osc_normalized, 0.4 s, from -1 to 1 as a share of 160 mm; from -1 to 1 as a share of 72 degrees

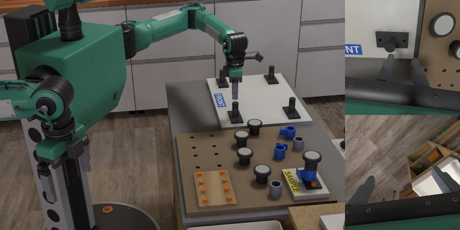R 423 -511 331, 0 0 -100, 0 100 0, 110. L 478 388 141, 0 -1 -100, 39 -92 1, 34. Base. Camera 1037 -1128 942, -43 77 -48, 89 46 -5

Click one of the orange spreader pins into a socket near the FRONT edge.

[0.002, -0.002, -0.002, 0.000, 0.000, 0.000, -1.00, 0.145, -0.557, 0.016, 0.004, 0.002, -0.171, 0.38, 0.000, 0.000, 0.000]
